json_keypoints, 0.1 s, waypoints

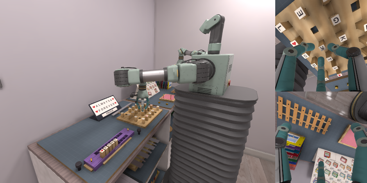R 471 -644 278, 0 0 -100, 0 100 0, 142, tips 0 -82 147, 71 41 147, -71 41 147. L 425 165 94, 0 1 -100, 99 15 0, 36, tips 0 26 147, 23 -13 147, -23 -13 147. Base. Camera -131 872 492, 62 -73 -28, -77 -64 -2
{"right": {"points": [471.5, -643.8, 398.0, 471.3, -724.8, 278.0, 471.6, -562.7, 278.1], "thumb": [0.0, -81.9, 146.7], "index": [70.8, 40.8, 146.7], "middle": [-70.7, 40.8, 146.7]}, "left": {"points": [425.0, 163.6, 213.9, 452.7, 168.9, 93.9, 396.9, 160.2, 93.9], "thumb": [0.0, 26.2, 146.7], "index": [22.6, -13.0, 146.6], "middle": [-22.8, -13.3, 146.7]}, "base": [0.0, 0.0, 0.000]}

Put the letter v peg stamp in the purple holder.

{"right": {"points": [470.3, -643.2, 399.3, 470.8, -723.3, 278.7, 471.5, -561.2, 279.8], "thumb": [0.0, -81.8, 146.7], "index": [70.7, 40.8, 146.8], "middle": [-70.7, 40.8, 146.8]}, "left": {"points": [426.1, 158.5, 205.2, 454.3, 164.3, 85.3, 398.7, 153.8, 85.1], "thumb": [0.0, 25.1, 146.3], "index": [23.0, -13.0, 146.2], "middle": [-23.6, -12.9, 146.0]}, "base": [0.2, -0.8, 0.000]}
